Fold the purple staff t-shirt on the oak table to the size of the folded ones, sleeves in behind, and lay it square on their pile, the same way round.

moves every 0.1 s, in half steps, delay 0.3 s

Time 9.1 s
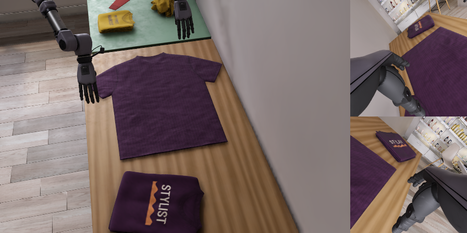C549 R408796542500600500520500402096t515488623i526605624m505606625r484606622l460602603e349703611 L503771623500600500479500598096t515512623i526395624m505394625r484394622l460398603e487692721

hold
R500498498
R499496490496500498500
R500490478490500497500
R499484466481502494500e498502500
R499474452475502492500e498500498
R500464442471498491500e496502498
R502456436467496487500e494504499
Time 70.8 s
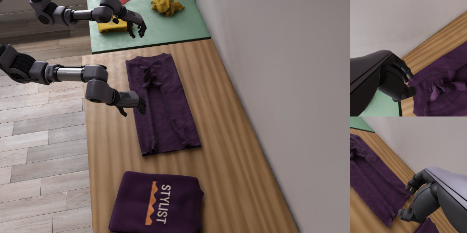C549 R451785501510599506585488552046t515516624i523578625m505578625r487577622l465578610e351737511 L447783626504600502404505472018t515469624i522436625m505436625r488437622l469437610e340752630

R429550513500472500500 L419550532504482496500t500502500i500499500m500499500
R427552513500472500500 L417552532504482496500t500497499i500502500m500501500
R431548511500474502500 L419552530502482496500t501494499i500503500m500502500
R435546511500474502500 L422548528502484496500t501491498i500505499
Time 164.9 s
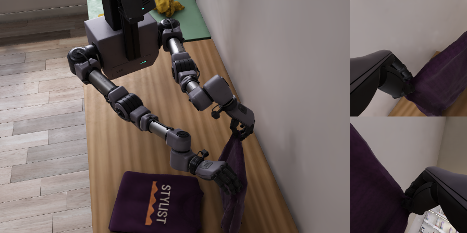C549 R549767402570539440534408480003t516536625i521554627m505554627r489548622l472549609e453774496 L557766453498600493403499522003t513465625i521447626m505447627r489452622l472452609e508756530

hold
hold
hold
hold
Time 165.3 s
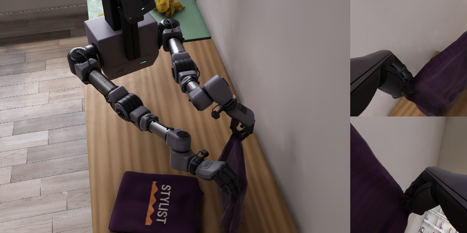C549 R549767402570539440534408480003t516536625i521554627m505554627r489548622l472549609e453774496 L557766453498600493403499522003t513465625i521447626m505447627r489452622l472452609e508756530

B498494500
B494481500
B489466501
B486456501
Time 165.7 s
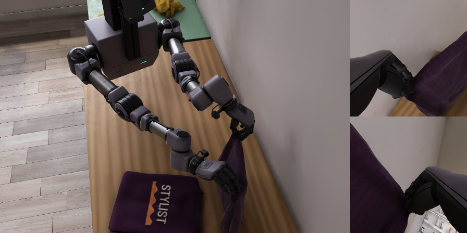C549 R549767402570539440534408480003t516536625i521554627m505554627r489548622l472549609e452774496 L557766453498600493403500522003t513465625i521447626m505447627r489452622l472452609e507756530

B485452501
B486456501
B489467500
B494483500
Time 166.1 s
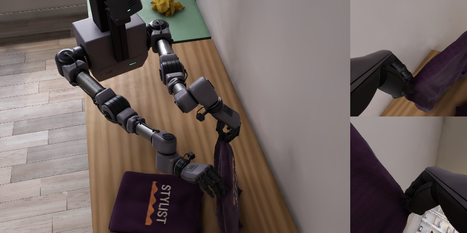C549 R530767398570539440534408480003t517536625i521554627m505554627r489548622l472549609e435774492 L538766450498600493403499522003t513465625i521447626m505447627r489452622l472452609e490756526

hold
hold
hold
hold
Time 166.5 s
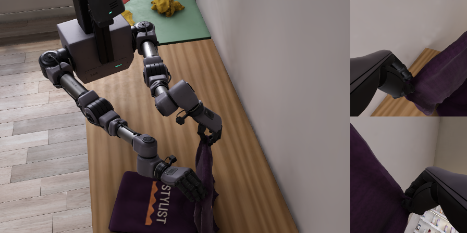C549 R520767396570539440534408480003t516536625i521554627m505554627r489548622l472549609e425774490 L528767448498600493402499522003t513465625i521447626m505447627r489452622l472452609e480756524

hold
hold
hold
hold
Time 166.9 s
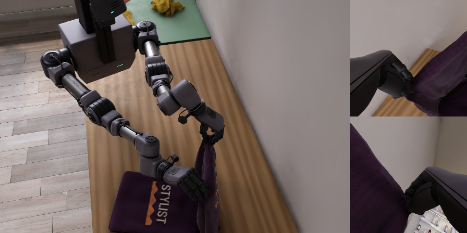C549 R522767396570539440534408480003t517536625i521554627m505554627r489548622l472549609e426774490 L530766448498600493402499522003t513465625i521447626m505447627r489452622l472452609e481756525

hold
L500500500
hold
hold
